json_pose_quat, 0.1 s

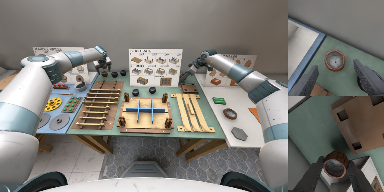R 813 -347 66, 39 19 -90, -77 61 -20, 56. L 890 367 62, 42 28 -87, 56 -83 0, 84. Base. Head 0 49. Camera 136 -1 586, 66 0 -76, 0 -100 0
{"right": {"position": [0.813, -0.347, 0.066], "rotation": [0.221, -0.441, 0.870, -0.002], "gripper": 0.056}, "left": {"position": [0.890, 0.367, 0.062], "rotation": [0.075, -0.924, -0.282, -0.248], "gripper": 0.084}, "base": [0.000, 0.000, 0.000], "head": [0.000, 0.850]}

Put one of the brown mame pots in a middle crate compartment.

{"right": {"position": [0.773, -0.345, 0.123], "rotation": [0.219, -0.443, 0.869, 0.001], "gripper": 0.046}, "left": {"position": [0.889, 0.367, 0.063]}, "base": [0.000, 0.000, -0.001]}
